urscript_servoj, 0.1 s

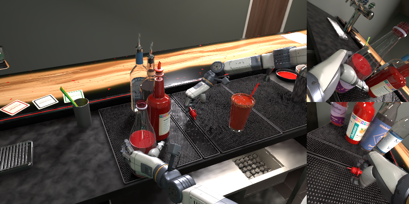R joints 45 47 -59 54 -65 47 123, 513 -260 31, -4 22 -97, 79 60 10, 26, tips 15 19 124, 15 75 125, 6 44 74, -10 40 66, -21 39 59. L joints 35 38 -60 70 -140 -11 -85, 588 104 126, 37 -90 -23, -92 -38 0, 96, tips 15 12 123, 21 -106 124, 4 -106 125, -13 -107 122, -28 -104 102. Torso joints 867. Camera 332 622 682, 33 -76 -56, -92 -39 0
servoj([0.7846, 0.8182, -1.0349, 0.9359, -1.1396, 0.8126, 2.1407]) # right
rq_move(187) # right
set_thumb([0.015, 0.019, 0.124]) # right
set_index([0.015, 0.075, 0.125]) # right
set_middle([0.006, 0.044, 0.074]) # right
set_ring([-0.010, 0.040, 0.066]) # right
set_little([-0.021, 0.039, 0.059]) # right
servoj([0.6183, 0.6605, -1.0462, 1.2143, -2.4452, -0.1836, -1.4840]) # left
rq_move(0) # left
set_thumb([0.015, 0.012, 0.123]) # left
set_index([0.021, -0.106, 0.124]) # left
set_middle([0.004, -0.106, 0.125]) # left
set_ring([-0.013, -0.107, 0.122]) # left
set_little([-0.028, -0.104, 0.102]) # left
set_torso([0.867])

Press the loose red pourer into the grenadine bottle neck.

servoj([0.7838, 0.8192, -1.0343, 0.9366, -1.1388, 0.8127, 2.1399]) # right
rq_move(201) # right
set_thumb([0.015, 0.025, 0.124]) # right
set_index([0.015, 0.070, 0.125]) # right
set_little([-0.020, 0.039, 0.060]) # right
servoj([0.6171, 0.6609, -1.0442, 1.2161, -2.4452, -0.1822, -1.4857]) # left
rq_move(3) # left
set_thumb([0.015, 0.007, 0.124]) # left
set_index([0.021, -0.101, 0.125]) # left
set_middle([0.004, -0.100, 0.125]) # left
set_ring([-0.013, -0.101, 0.122]) # left
set_little([-0.028, -0.100, 0.104]) # left
